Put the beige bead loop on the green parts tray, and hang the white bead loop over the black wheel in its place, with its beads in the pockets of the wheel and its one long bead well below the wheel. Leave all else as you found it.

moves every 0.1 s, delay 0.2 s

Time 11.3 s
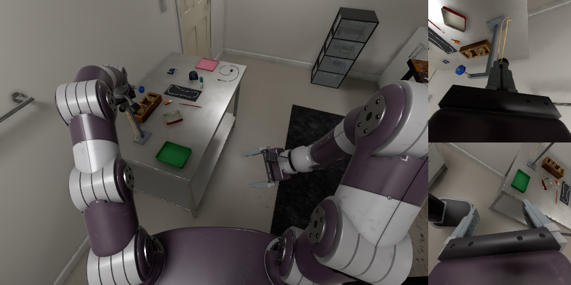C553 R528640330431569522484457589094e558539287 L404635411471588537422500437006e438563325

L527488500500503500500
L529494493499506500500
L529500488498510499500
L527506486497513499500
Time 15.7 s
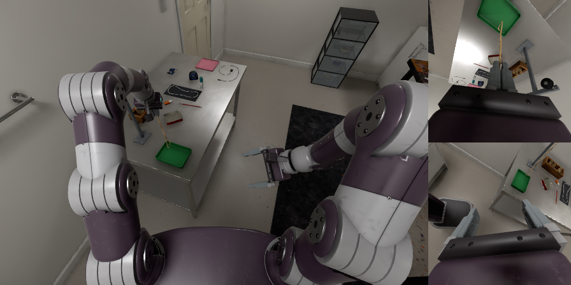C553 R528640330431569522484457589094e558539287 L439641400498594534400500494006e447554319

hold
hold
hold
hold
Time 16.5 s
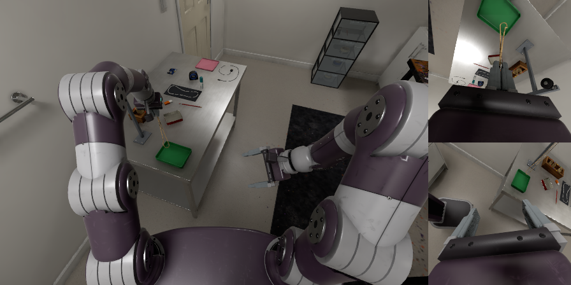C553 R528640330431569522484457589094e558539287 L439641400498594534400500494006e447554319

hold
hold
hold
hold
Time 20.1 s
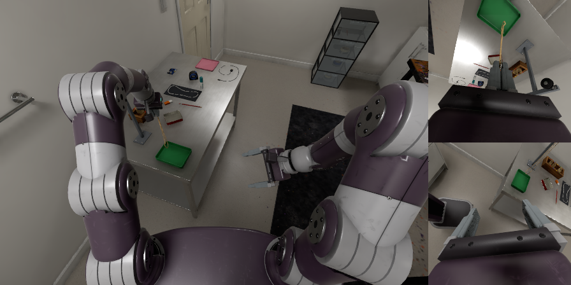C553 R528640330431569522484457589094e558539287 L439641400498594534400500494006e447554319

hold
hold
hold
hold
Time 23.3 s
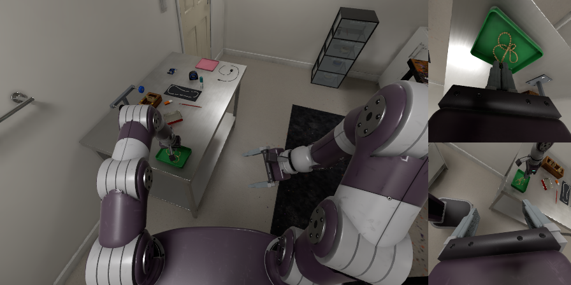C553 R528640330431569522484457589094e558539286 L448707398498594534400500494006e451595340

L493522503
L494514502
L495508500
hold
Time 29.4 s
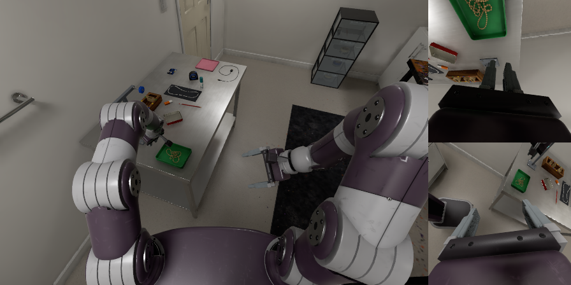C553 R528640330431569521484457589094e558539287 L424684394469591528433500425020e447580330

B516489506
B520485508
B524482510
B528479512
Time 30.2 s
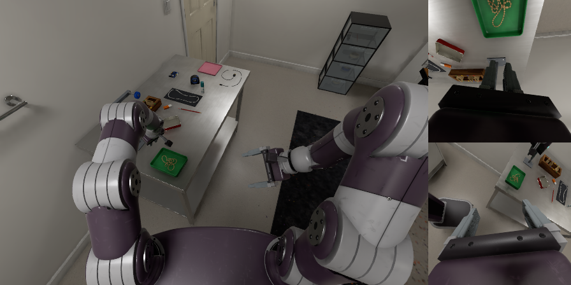C552 R528644327431569521483457589094e557543282 L423687389468591528434500425020e446584324

B546466519
B549464521
B551463522
B554461523
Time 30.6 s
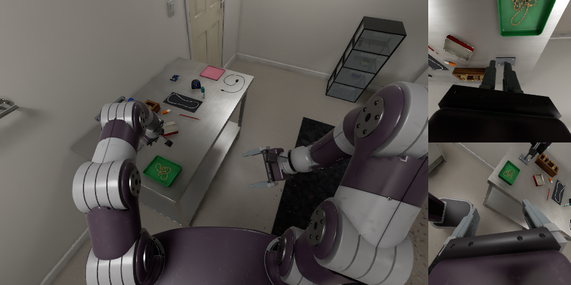C552 R530639330431569521483457588094e559538284 L425682392468591528434500425020e448579326

B556460523
B559458524
B560457525
B561455526
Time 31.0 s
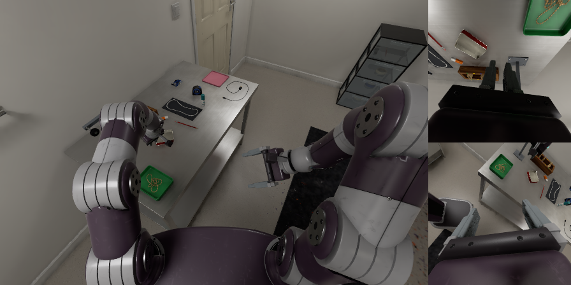C552 R528640338430569520482457588094e559539295 L423683399468591528435500424020e447580335

B562454526
B562454526
B562455526
B562454526
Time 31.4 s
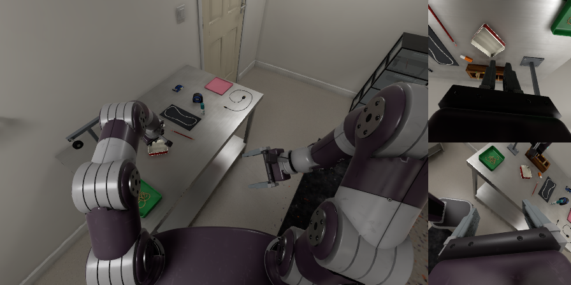C553 R529642340430569519482457588094e561541296 L423686401468591527435500424020e449581336

B562455526
B561456525
B561456525
B559457525
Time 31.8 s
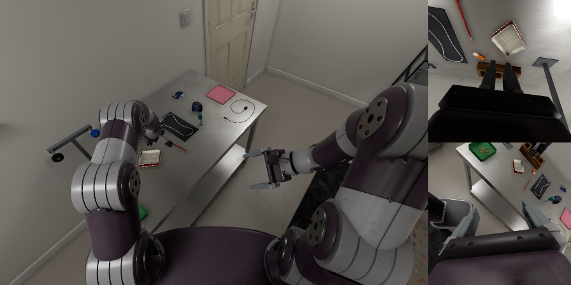C553 R531642332431569521483457588094e559541284 L425685394468591528434500425020e448581327

B558458525
B556460523
B553461522
B551463521
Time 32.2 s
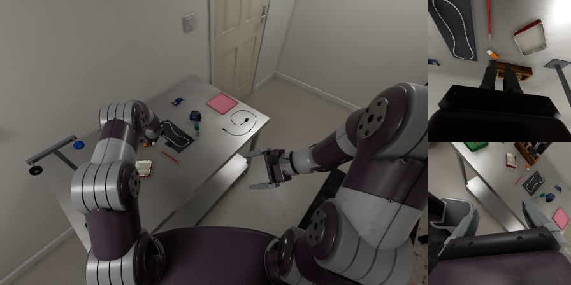C552 R534641336430569520482457588094e564540292 L428684397468591527435500424020e453580333

B548465520
B545467519
B542469518
B539472516
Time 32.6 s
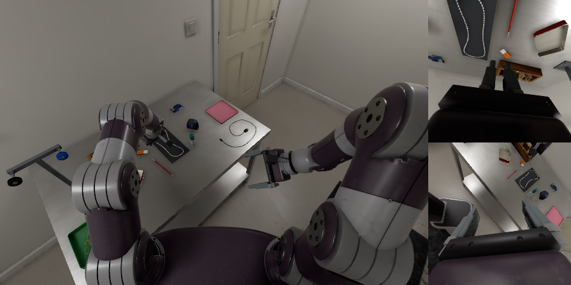C552 R529637337430569520482457588094e560536294 L423680399468591527435500424020e448577335

B535475514
B531478513
B527480512
B522483510
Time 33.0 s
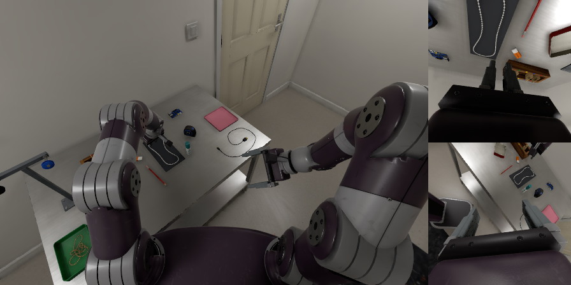C552 R530641333431569520483457589094e559540290 L424685395468591528434500425020e448581331

B518486508
B514490506
B510493504
B505496502
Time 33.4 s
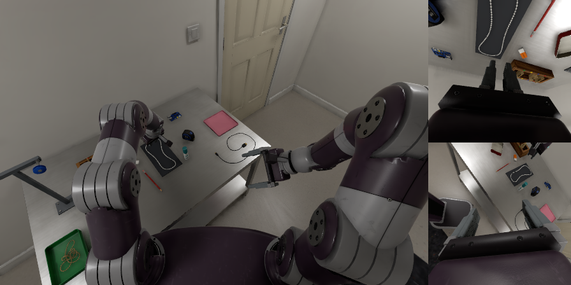C552 R529642330430569520482457588094e559541287 L423685391468591528435500424020e447582327

hold
hold
hold
hold
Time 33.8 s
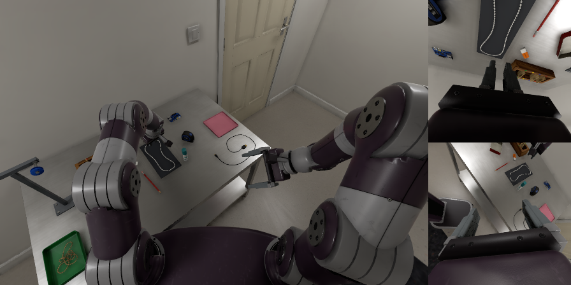C553 R526642329431569520483457588094e556541286 L420685391468591528435500424020e444581327

hold
hold
hold
hold
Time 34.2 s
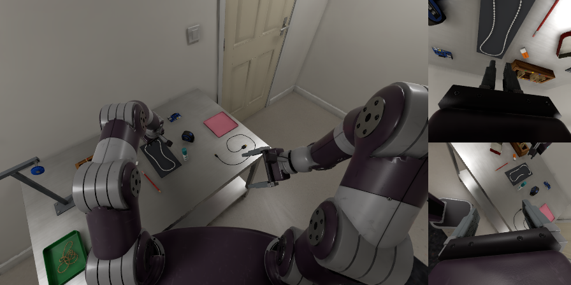C553 R526642330431569520483457588094e556541287 L421685392468591528435500424020e445582328

L497504501500500500497
L493510504
L488520508500501500497
L483527511
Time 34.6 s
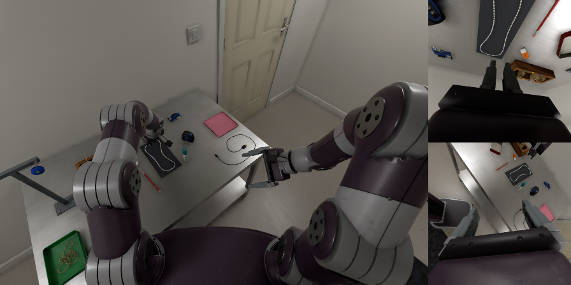C553 R526642330431569520483457588094e556541287 L419687393468591527435500424017e444584329

L478535514
L475540515
L476539515501501500500
L478537514
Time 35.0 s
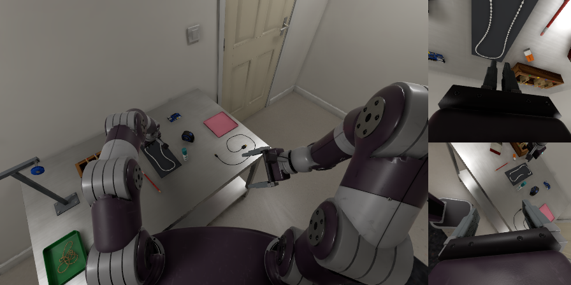C553 R526642330431569520483457588094e556541287 L411702398469591527434500425016e438599334

L482531511
L486525509
L491516506
L494510503
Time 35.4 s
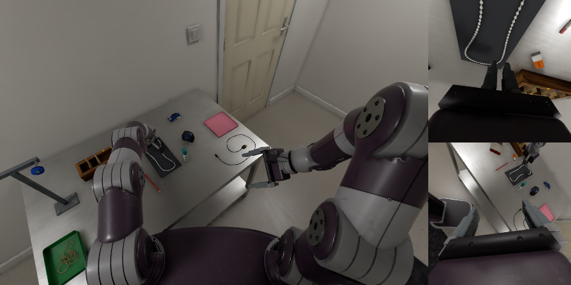C553 R526642330431569520483457588094e556541286 L404715403469591527434500425016e434613336

L497504501
hold
hold
hold
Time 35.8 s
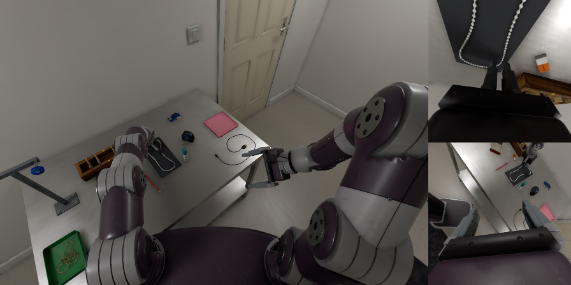C553 R526642330431569520483457588094e556541287 L401719404469591528433500425016e433621336

hold
L500500499
L499502499
L499503499
L499504498500500501500
L499504498
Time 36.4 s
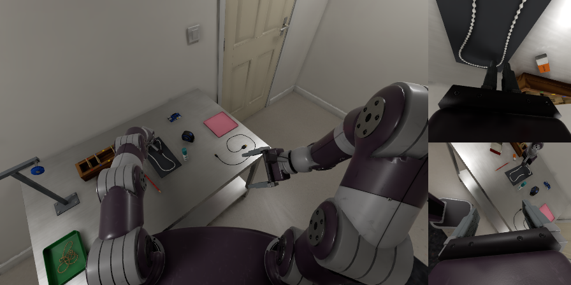C553 R526642330431569520483457588094e556541287 L401720404469591528433500425016e433622336

L499504498
L499503498
L499503498
L500504498
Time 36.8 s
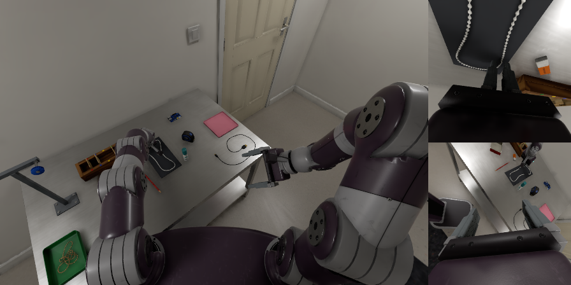C553 R526642330431569520483457588094e556541287 L401722404468591528433500425016e433625336

L500504499
L501504499
L500504499
L500499499
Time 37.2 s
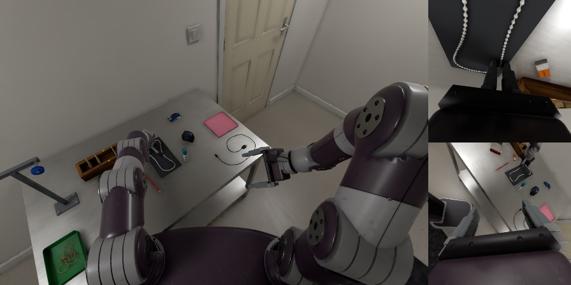C553 R526642330431569520483457588094e556541287 L400724403468591528433500425016e433626336

hold
hold
hold
hold
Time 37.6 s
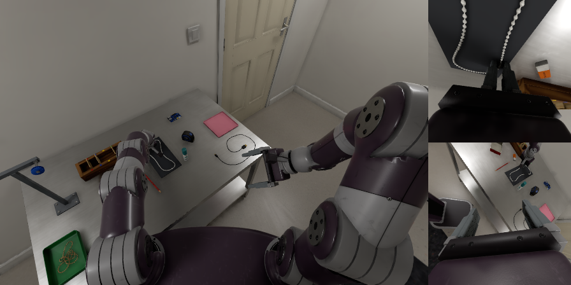C553 R526642330431569520483457588094e556541287 L400724404468591528433500425016e432627336

hold
L501499499500500500497
hold
hold
L500499499501500500497
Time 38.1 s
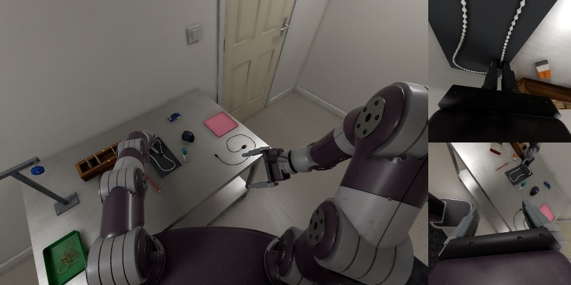C553 R526642330431569520483457588094e556541287 L400724404468591528433500425013e433627336

hold
L500499499500500500497
hold
L500499499500500500497
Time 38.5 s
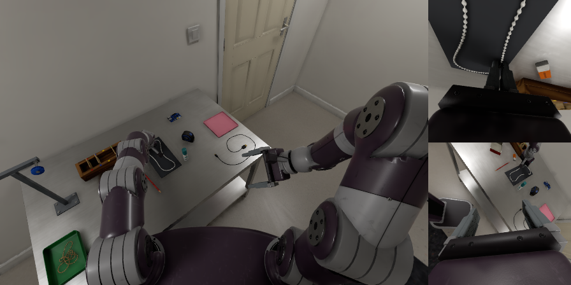C553 R526642330431569520483457588094e556541287 L400724404468590529433500425004e432627336

hold
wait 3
L500496499
L500492499
L500487499
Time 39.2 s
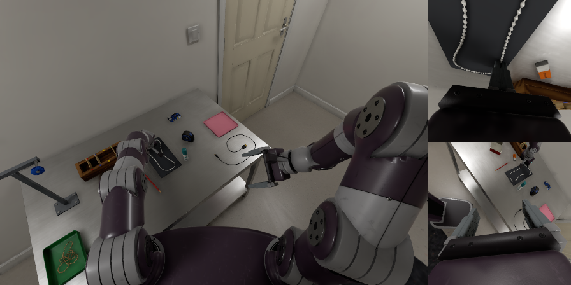C553 R526642330431569520483457588094e556541287 L400724404468590528433500425001e432627335

L501483497500501500500
L502475496500503500500
L502468495500504500500
L502460494500506501500
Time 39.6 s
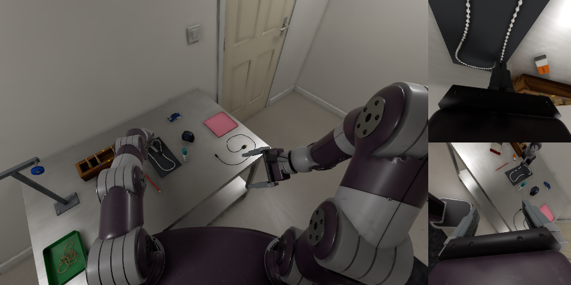C553 R526642330431569520483457588094e556541287 L400718403469590529433500426001e432618336

L503455492500508500500
L503450490499510500500
L503447489499511500500
L503446489499512500500
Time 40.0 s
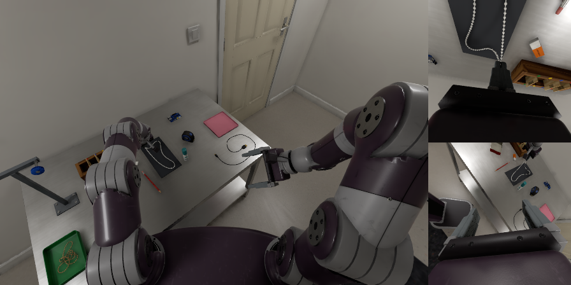C553 R526642330431569520483457588094e556541287 L401704402470590532427500432001e432604334

L504445488500513500500
L504446488500513500500
L504446489499512500500
L504446490499511500500
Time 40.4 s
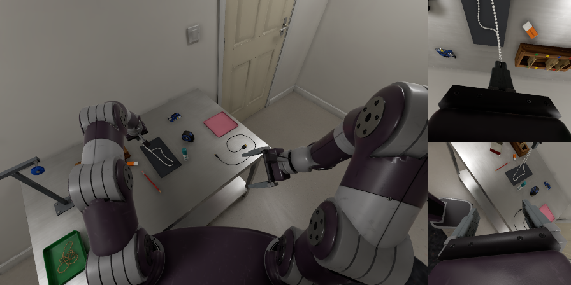C553 R526642330431569520483457588094e556541287 L403682398476590537416500446001e431581328

L504448490499509500500
L503449491500507500500
L502451492500506500500
L502456494
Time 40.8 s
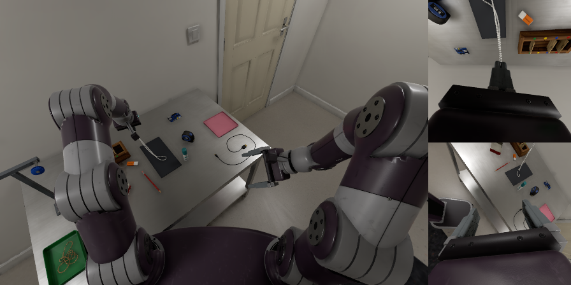C553 R526642330431569520483457588094e556541287 L404658393482590540408499461001e433561316

L502462495499502500500
L501470496
L500476497
L500482498
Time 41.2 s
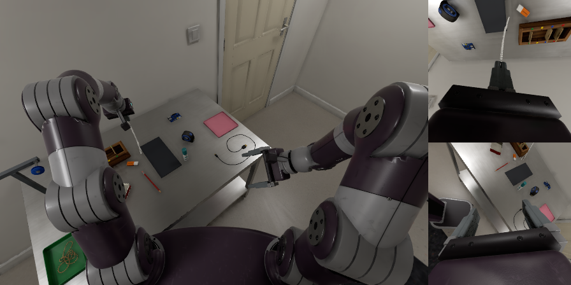C553 R526642330431569520483457588094e556541287 L405642392484590541406499465001e434554311

L501487498
hold
hold
hold
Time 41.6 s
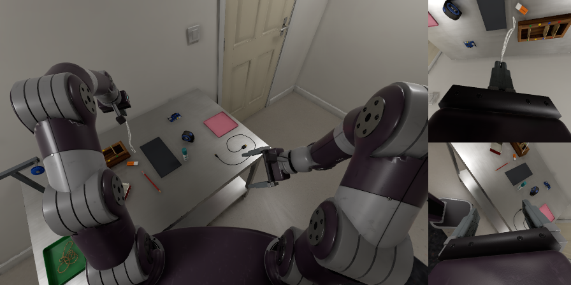C553 R526642330431569520483457588094e556541287 L405634391484590541406499465001e435551308

hold
L500498499
hold
hold
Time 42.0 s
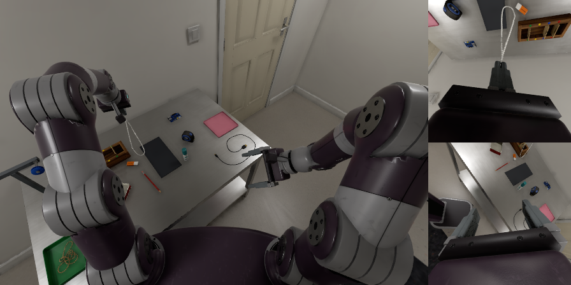C553 R526642330431569520483457588094e556541287 L405634391484590541406499465001e435551308

hold
hold
hold
hold
